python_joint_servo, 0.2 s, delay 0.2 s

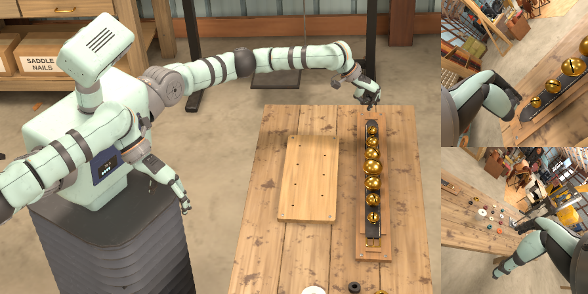R joints 125 75 -74 122 -121 106 -138, 437 -142 1179, 0 0 -100, 100 0 0, 81, tips 13 -10 103, 18 89 104, 3 90 105. L joints 16 76 10 69 85 -74 32, 479 678 921, 1 0 -100, -88 -47 0, 0, tips 18 -37 67, 15 -40 105, 6 -37 62. Torso joints 214. Base. Camera 1243 -840 2123, -53 58 -61, 79 61 -11
right.servo_j([2.187, 1.304, -1.296, 2.121, -2.111, 1.849, -2.405])
right.gripper.move(0.081)
right.move_thumb(0.013, -0.010, 0.103)
right.move_index(0.018, 0.089, 0.104)
right.move_middle(0.003, 0.090, 0.105)
left.servo_j([0.280, 1.328, 0.168, 1.212, 1.480, -1.289, 0.561])
left.gripper.move(0.000)
left.move_thumb(0.018, -0.037, 0.067)
left.move_index(0.015, -0.040, 0.105)
left.move_middle(0.006, -0.037, 0.062)
torso.move(0.214)
base.move(0.000, 0.000, 0.000)

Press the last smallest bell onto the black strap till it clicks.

right.servo_j([2.186, 1.302, -1.298, 2.120, -2.112, 1.847, -2.404])
left.servo_j([-0.185, 1.396, 0.536, 1.564, 1.579, -1.360, 0.756])
left.move_thumb(0.017, -0.037, 0.067)
left.move_index(0.014, -0.039, 0.104)
